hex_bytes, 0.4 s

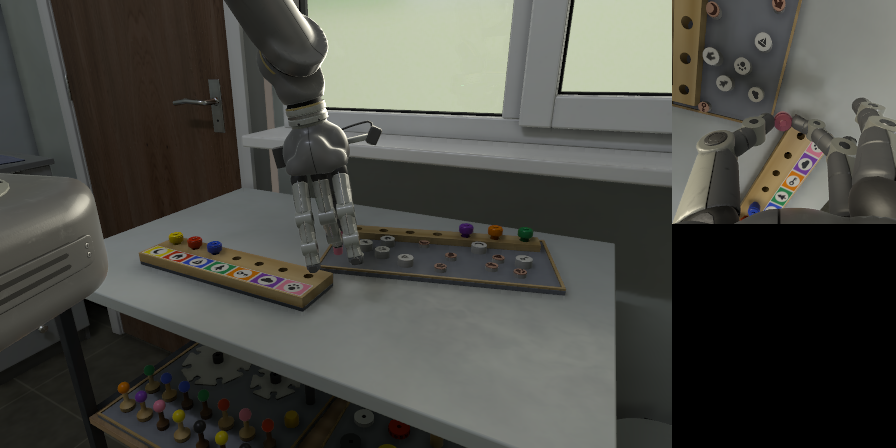R -6 263 678, 20 98 0, -5 1 -100, 21, tips 0 -24 175, 30 97 175, 0 20 177, -30 99 175. Base. Camera 351, -1 35 94, 100 2 0

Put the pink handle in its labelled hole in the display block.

5E099B81A7B77EE953F578008008008007F07FD8008008008007F3806800800800
